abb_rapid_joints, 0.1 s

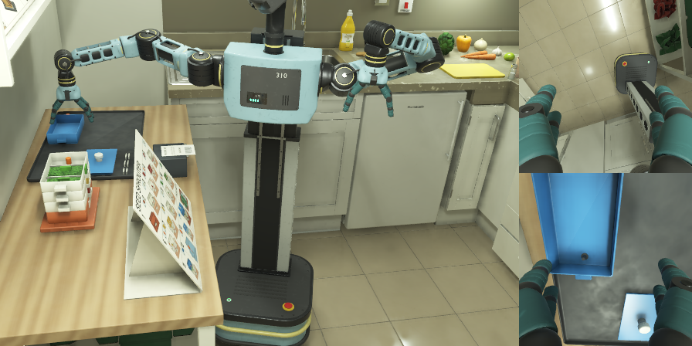R joints 80 131 -95 70 -79 80 9, 27 -742 98, 1 1 -100, -33 95 0, 112, tips 18 -70 129, 19 69 129, -19 70 129, -19 -70 129. L joints 34 109 8 132 -47 108 -50, 254 306 327, 0 0 -100, -8 -100 0, 112, tips 19 66 131, 19 -66 131, -19 -66 131, -19 66 131. Torso joints 703. Base. Camera 1777 134 927, -87 -8 -49, -12 99 4
T_ROB_R: MoveAbsJ [80.3,131.1,-95.2,70.0,-79.3,80.5,8.7], vmax, fine, tool0;
T_ROB_R: g_MoveTo 111.7;
T_ROB_R: Set_thumb [18.5,-70.0,128.7];
T_ROB_R: Set_index [18.6,69.4,129.4];
T_ROB_R: Set_middle [-18.6,69.8,129.1];
T_ROB_R: Set_ring [-18.6,-69.9,129.2];
T_ROB_L: MoveAbsJ [33.9,109.4,7.8,132.3,-47.2,107.7,-50.2], vmax, fine, tool0;
T_ROB_L: g_MoveTo 111.7;
T_ROB_L: Set_thumb [18.6,66.1,131.0];
T_ROB_L: Set_index [18.6,-66.1,131.0];
T_ROB_L: Set_middle [-18.6,-66.1,131.0];
T_ROB_L: Set_ring [-18.6,66.1,131.0];
Set_torso [703.2];
Set_base [0.0,0.0,0.0];

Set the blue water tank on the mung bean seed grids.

T_ROB_R: MoveAbsJ [79.9,131.3,-94.8,71.2,-79.5,80.5,9.7], vmax, fine, tool0;
T_ROB_R: Set_thumb [18.5,-70.2,128.6];
T_ROB_R: Set_index [18.6,69.1,129.5];
T_ROB_R: Set_middle [-18.6,70.0,129.0];
T_ROB_R: Set_ring [-18.6,-69.6,129.3];
T_ROB_L: MoveAbsJ [33.0,109.2,7.5,131.6,-48.1,107.5,-50.9], vmax, fine, tool0;
Set_base [-32.5,-13.9,-2.9];
